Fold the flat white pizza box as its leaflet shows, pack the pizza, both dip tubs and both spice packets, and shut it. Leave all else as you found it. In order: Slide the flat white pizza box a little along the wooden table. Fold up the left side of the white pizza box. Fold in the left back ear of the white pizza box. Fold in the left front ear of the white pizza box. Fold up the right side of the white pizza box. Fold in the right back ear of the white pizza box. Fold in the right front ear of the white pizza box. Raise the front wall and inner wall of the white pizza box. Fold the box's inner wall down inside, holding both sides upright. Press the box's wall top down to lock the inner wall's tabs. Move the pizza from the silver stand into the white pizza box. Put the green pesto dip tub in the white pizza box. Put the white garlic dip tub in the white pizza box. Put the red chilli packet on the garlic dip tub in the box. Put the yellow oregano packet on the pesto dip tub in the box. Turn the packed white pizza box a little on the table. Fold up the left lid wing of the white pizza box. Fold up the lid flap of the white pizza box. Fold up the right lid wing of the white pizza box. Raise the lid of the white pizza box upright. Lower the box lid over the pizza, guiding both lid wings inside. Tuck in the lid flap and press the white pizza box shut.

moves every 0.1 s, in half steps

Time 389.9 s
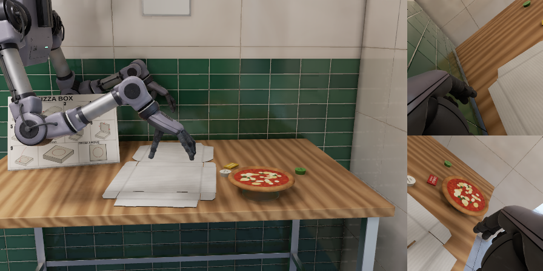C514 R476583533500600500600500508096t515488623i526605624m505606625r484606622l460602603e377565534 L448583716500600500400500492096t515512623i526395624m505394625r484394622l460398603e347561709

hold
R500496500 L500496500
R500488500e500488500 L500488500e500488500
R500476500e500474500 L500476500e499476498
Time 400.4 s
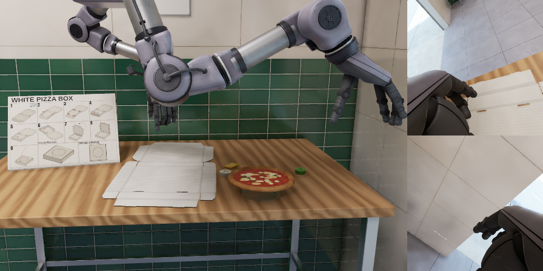C514 R581538451500600500600500507096t515488623i526605624m505606625r484606622l460602603e482520453 L459567579492598519460479589080t515512623i526395625m505439609r488438613l466426609e389490629

Lm500517469r501522458l507538454
Lr500504480l501510466
Lm500501494r500501493l499498485
Lm500500496r500500495l500499494
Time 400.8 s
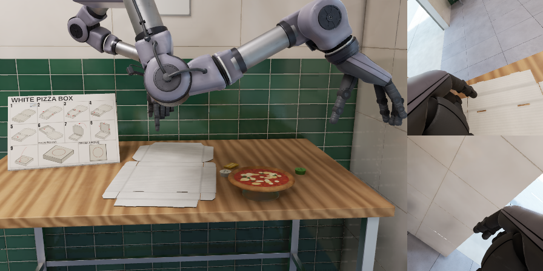C514 R581538451500600500600500507096t515488623i526605624m505606625r484606622l460602603e482520453 L459567579492598519460479589071t515512623i526396624m505456577r489461570l473462563e389490629

Lr500499496
R502500496500504497500
R505500489500508493500 Ll500500499
R507500483498512490500
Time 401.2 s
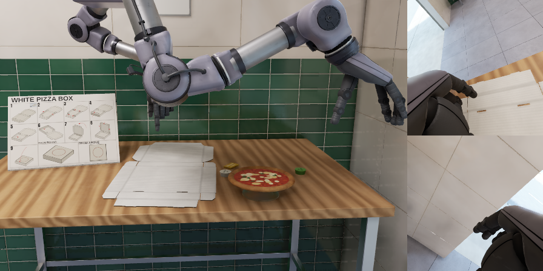C514 R582538450503600500600497504096t515488623i526605624m505606625r484606622l460602603e481520452 L459567579492598519460479589071t515512623i526396624m505456575r489460566l473463560e389490629

R511496478497516485500
R515494472498520480500
R516490467499522474500
R515486465497524468500
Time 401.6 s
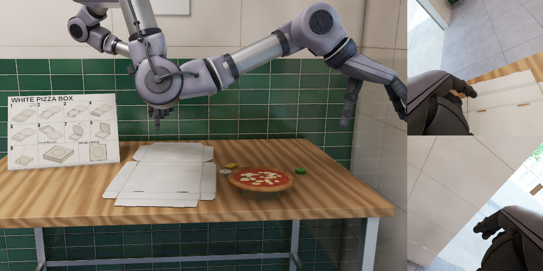C514 R585537444517598497598483490096t515488623i526605624m505606625r484606622l460602603e477521451 L459567579492598519460479589071t515512623i526396624m505456575r489460566l473462560e389490629

R513478466496522463500
R511470470497518461500
R507462475498514455500
R505454487496506452500
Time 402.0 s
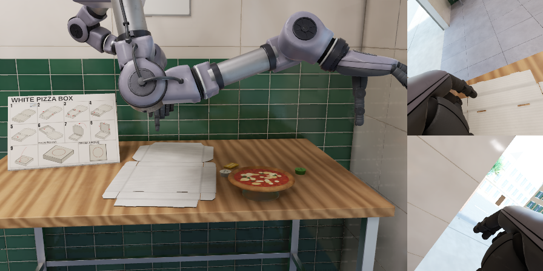C514 R589530437544589491586455477096t515488623i526605624m505606625r484606622l460602603e469523449 L459567579492598519460479589071t515512623i526396624m505456575r489460566l473462560e389490629

R503444500486492451500
R500436514474482452500
R494436533471474455500
R486446556470464460500
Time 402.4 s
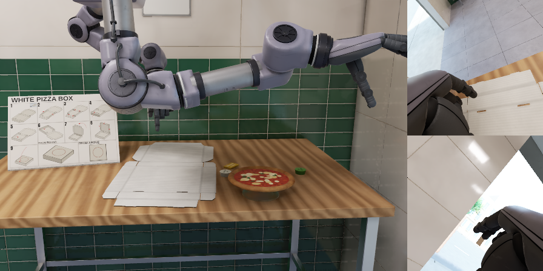C514 R590515440574566485566425496096t515488623i526605624m505606625r484606622l460602603e460523446 L459567579492598519460479589071t515512623i526396624m505456575r489460566l473462560e389490629

R476460578469454466500
R463478597469446473500
R448500610469440480500
R435526614470436492500
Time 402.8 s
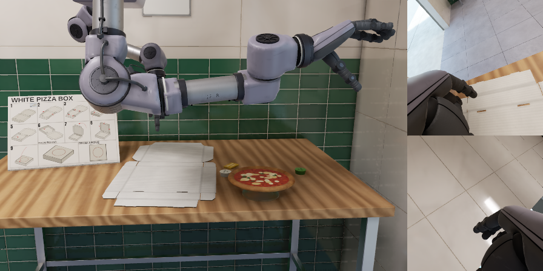C514 R582510461588548503544418537096t515488623i526605624m505606625r484606622l460602603e452521442 L459567579492598519460479589071t515512623i526396624m505456575r489460566l473462560e389490629

R421548614470432502500
R405570605468432510500
R392588590469432519500
R385598573472436527500
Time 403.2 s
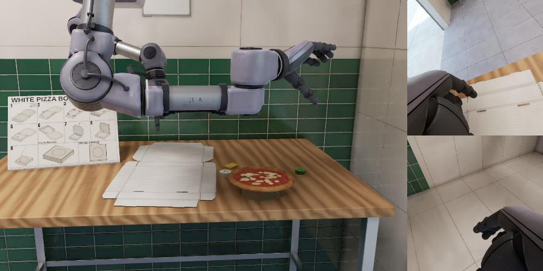C514 R562525485576557531522433571096t515488623i526605624m505606625r484606622l460602603e445519438 L459567579492598519461479589071t515512623i526396624m505456575r489460566l473462560e389490628

R377604554470440533500
R373604535469444536500
R374598515470450538500
R382586499471458539500
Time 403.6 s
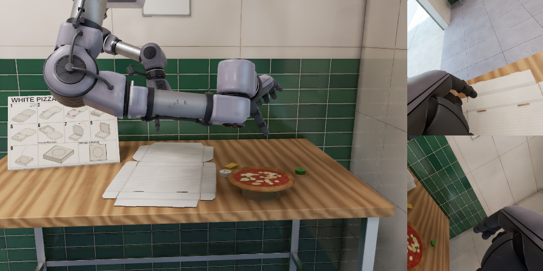C514 R533548493544581540503455589096t515488623i526605624m505606625r484606622l460602603e439516434 L459567579492598519460479589071t515512623i526396624m505456575r489460566l473462560e389490628

R387574489473462538500
R397564482475466537500
R413550478479474532500
R428538477480480527500
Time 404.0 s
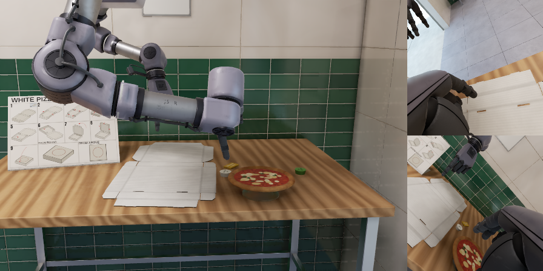C514 R510563490512595529490472595096t515488623i526605624m505606625r484606622l460602603e435514432 L459567579492598519460479589071t515512623i526396624m505456575r489460566l473462560e389490629

R443528479483484521500
R460518484490488517500
R475510488494494512500
hold
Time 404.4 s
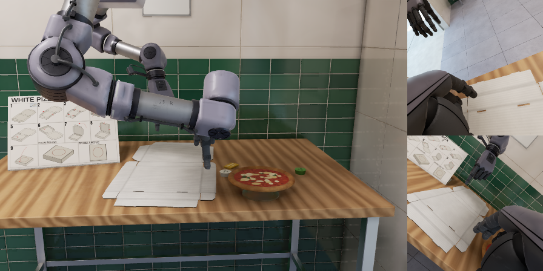C514 R500567486498598521485479597096t515488623i526605624m505606625r484606622l460602603e434513431 L459567579492598519460479589071t515512623i526396624m505456575r489460566l473462560e389490629

hold
R501500502500498500500
hold
R500500500
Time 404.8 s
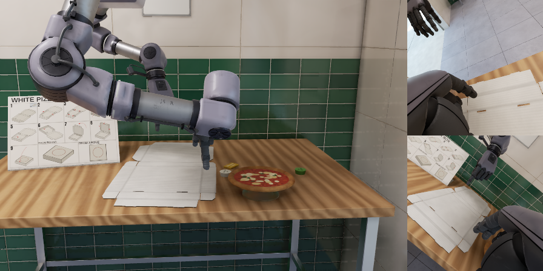C514 R499568486496598520484479597096t515488623i526605624m505606625r484606622l460602603e434514431 L459567579492598519460479589071t515512623i526396624m505456575r489460566l473462560e389490629

Rm500497500
Rm500480498r501487501l501497502
Rm500453483r503461494l505476506
Ri500499500m500445459r505440468l511445493
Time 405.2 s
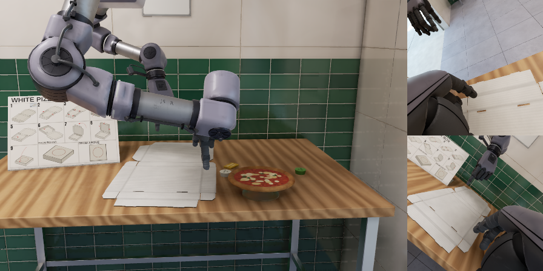C514 R499568485496598520484479597084t515488623i526605624m505570616r486577620l464586609e434513431 L459567579492598519460479589071t515512623i526396624m505456575r489460566l473462560e389490629

Rm500461454r503450451l512441464
Rm500485468r501476453l507464452
Rl501491466
Rm500500496r500500491l500500489
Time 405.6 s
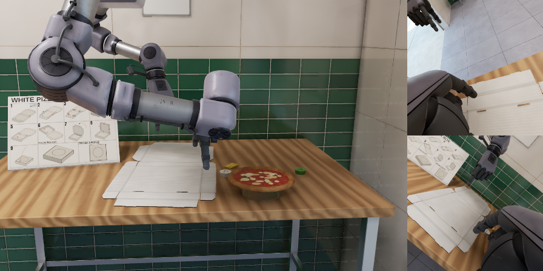C514 R499568485496598520485479597071t515488623i526604624m505543575r489540567l473537562e434513431 L459567579492598519460479589071t515512623i526396624m505456575r489460566l473462560e389490629

Rr500500498l500501496
B500501503
B501502509
B502503518
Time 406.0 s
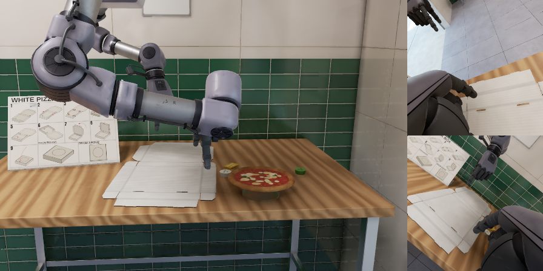C514 R500568487496598520483479596071t515488623i526604624m505544574r489540566l473538560e435513431 L458567580491598519459479589071t515512623i526396624m505456575r489460566l473462560e388490628

B503504527
B504505536
B504506543
B505507550
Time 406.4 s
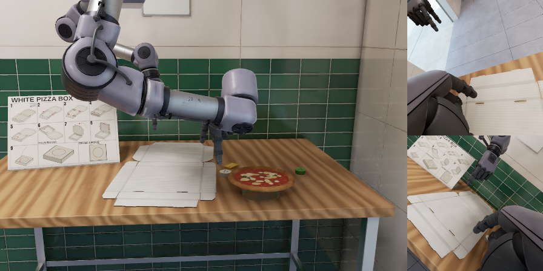C514 R506568497494598520472479594071t515488623i526604624m505544574r489540566l473538560e447513434 L453567584489598518449479583071t515512623i526396624m505456575r489460566l473462560e380490625

B506508556
B507509562
B507511568
B507512573
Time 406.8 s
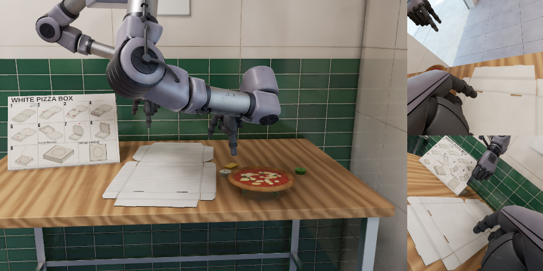C514 R514568515490598518454479586071t515488623i526604624m505544574r489540566l473538560e467514441 L445567591486598515433479572071t515512623i526396624m505456575r489460566l473462560e365490616

B507512576
B508511577
B508512579
B508512582
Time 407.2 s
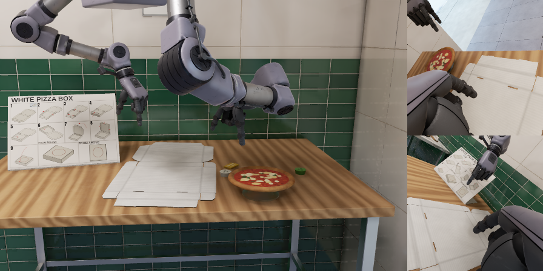C514 R518567539486598515434479573071t515488623i526604624m505544574r489540566l473538560e490514456 L433567596483598511418479554071t515512623i526396624m505456575r489460566l473462560e350490601

B508512581
B508512580
B508512579
B508512576
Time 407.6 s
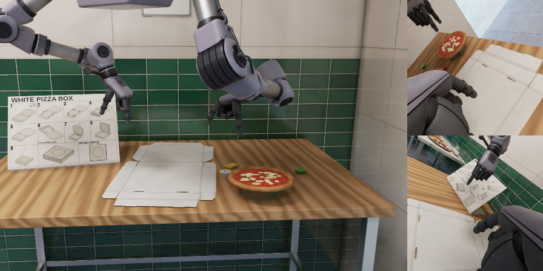C514 R516568563483598511419479555071t515488623i526604624m505544574r489540566l473538560e509514476 L420567598481598507408479532071t515512623i526396624m505456575r489460566l473462560e338490583

B507511572
B507510566
B506509562
B506508556
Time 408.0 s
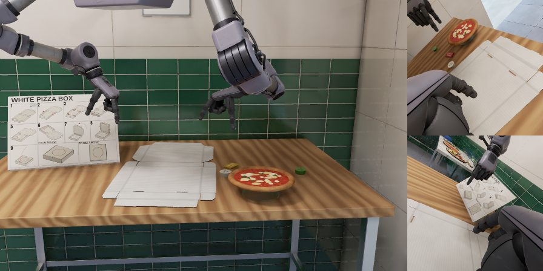C514 R510568582481598508410479538071t515488623i526604624m505544574r489540566l473538560e521514496 L409567597480598503403479513071t515512623i526396624m505456575r489460566l473462560e331490566

B505508549
B504506542
B504505533
B503504526
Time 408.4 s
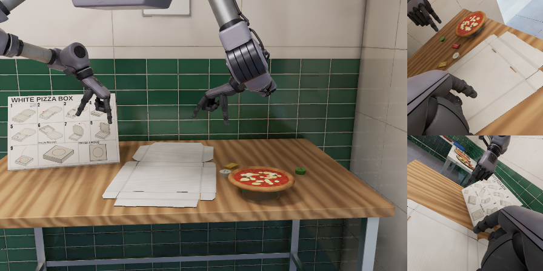C514 R506568591480598505406479527071t515488623i526604624m505544574r489540566l473538560e527514510 L403567595479598501402479503071t515512623i526396624m505456575r489460566l473462560e329490554

B502502517
B501501508
hold
hold
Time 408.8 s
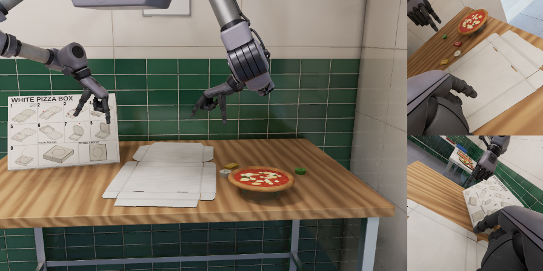C514 R504567594480598505405479525071t515488623i526604624m505544574r489540566l473538560e528513513 L402567595479598500402479500071t515512623i526396624m505456575r489460566l473462560e329490551

hold
hold
hold
R500522500t500502501i499493501 L500522500t500498501i499507501
R502550499t500506501i499490501 L503550500t500494501i499510501
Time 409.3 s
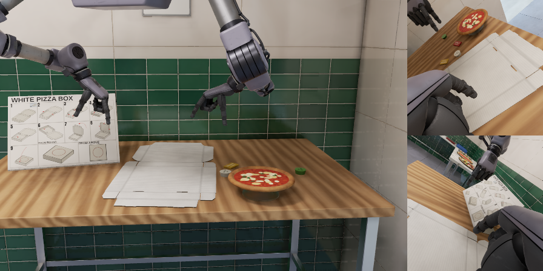C514 R504568594480598505405479524071t515488623i526604625m505544574r489540566l473538560e527514513 L402568595479598500402479500071t515512623i526396625m505456575r489460566l473462560e330491550

R502576496t500509501 L503578500t500491501
R503596498500502500500t500511501i500494500 L504596502t500489501i500506500
R503606498t500508501i500498500 L503606500500502500500t500492501i500502500
R503606498t500508502i499488501m500500499r500500499l500500499 L504606502t500492502i499512501m500500498r500500499l500500499
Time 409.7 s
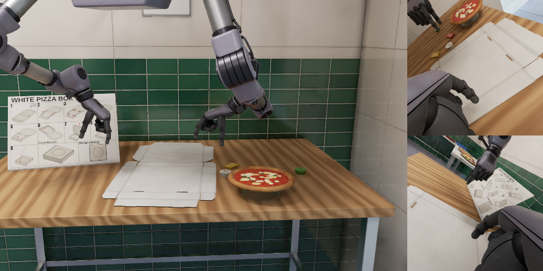C514 R505589594479598505406478525053t515500626i525593625m505544574r489540566l473538560e520519519 L403589595479598500402479500053t515500626i525407625m505456575r489460566l473462559e344501544

R503604498500502497500t500494498i500498500m500499500r500501500l500499500 L504602502t500506498i500502500m500500499r500499500l500500501
R502602499t500497499i500499500r500501500l500500501 L504600502t500503499i500501500r500500501l500500501
R500586497t500499498m500500501r500500501l500500501 L501586502t500501498m500500501r500500501
R502568499i500501500 L501568502i500499500
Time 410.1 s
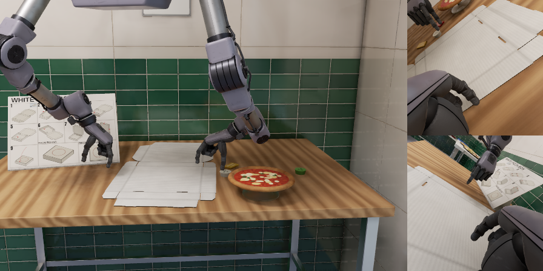C514 R505611593479598505406479526053t515498625i524589626m505543574r489541566l473537560e516523530 L403610596479598499402479501053t515502625i524411626m505456574r489460566l473462560e356510547

R502550499t500503500 L500550500t500497500l500500499
R500530500t500509501i499491500m500500499r500500499l500500499 L502530499t500491501i499509500r500500499
R500514500t500523500i498477498m500500497r500500497l500500497 L499514498t500477500i498523498m500500497r500500497l500500497
Rt500501500i500502500m500500499r500500499l500500499 Lt500499500i500498500m500501500r500500499l500500501
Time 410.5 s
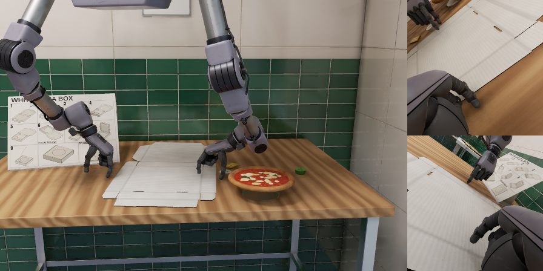C514 R506618593480598505406480526039t515508625i523579626m505543573r489540565l473537559e515524535 L403618595479598500402479501037t515491625i523421626m505456574r489460565l473462559e360513549

R497504500t500495499m500500501r500500501l500500501 Lm500500501r500500501l500500501
Rt500487499
R500502497t499487499 L503500500
R489502498t499487499 L514502500i500497499
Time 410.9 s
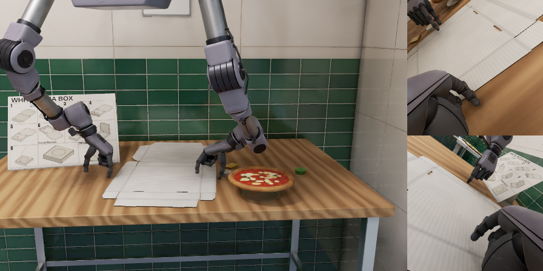C514 R505618593480598505406480526044t515508625i524589626m505543574r489540566l473537560e515524535 L403618596479598500402479501047t515496625i524412626m505456574r489460566l473462560e360513549

R474504498t499489499 L524502500i500496499
R469504497t500491499 L527502500
R466506497t501497500 L524502500501502502500i500496500
R471504491t502502500 L511502505i500496500
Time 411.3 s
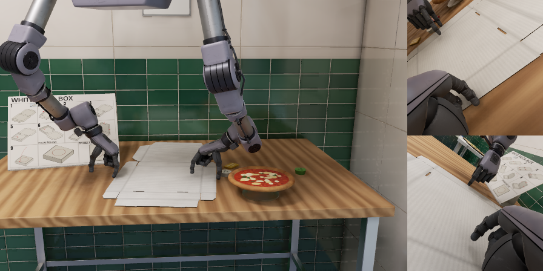C514 R500618594482598505405481526059t513493623i524589626m505543574r489540566l473537560e511525533 L409618596479598500402479501047t515497625i524413625m505456574r489460566l473462560e364514548

R475504481t502506501 L496502512500500500500i501494500
R470504467t503508501 L484502526i501492500
R461504459t504509501 L478502538i501492500
R455504453t505511501 L476502539i501491500
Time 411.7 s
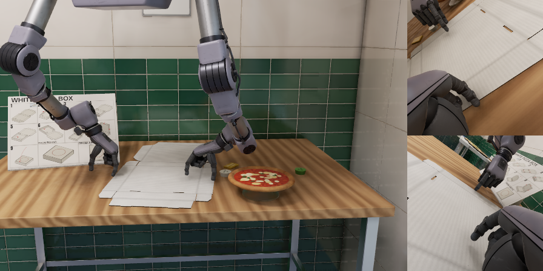C514 R495618588482598505405481526057t511495623i524589626m505543574r489540566l473537560e508524528 L406618600480598500402480502047t515497625i524414626m505456574r489460566l473462560e362515552

R456504455t506512501 L478502538i501490499
R465504464t507512501 L485502530i501488499
R473504475t507513501 L491502519i501487498
R482504485t507514501 L497502510i502486498
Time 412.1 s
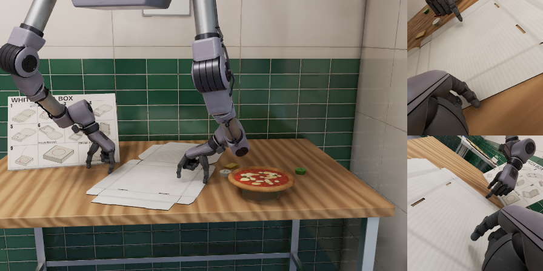C514 R489618582482598506405482526054t513497624i524589626m505543574r489540566l473537560e504523521 L403618606479598500402479502046t515497625i524416626m505456574r489460566l473462560e359516557

Rt506515501 L501502504i502485498
Rt506516500 Li502484498
Rt506517500 Li502483498
R494502495t507518500 L501500502i502482498
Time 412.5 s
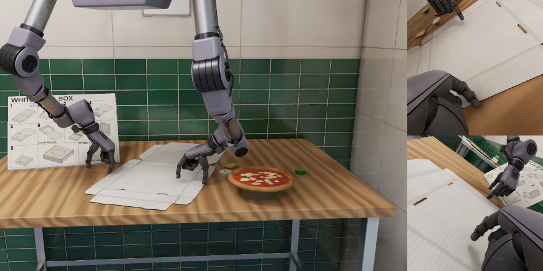C514 R489618581483598505405482526053t515499624i524589626m505543574r489540566l473537560e504523521 L402618607479598500402479502046t515497625i524415626m505456574r489460566l473462560e359516557

R499490491t506518500 L495488503i502481497
R508474490t505517500 L488472504i502480497
R515452494t501512500 L486454505i501489498
R514442495t496495499i500499499 L488444504i499506502
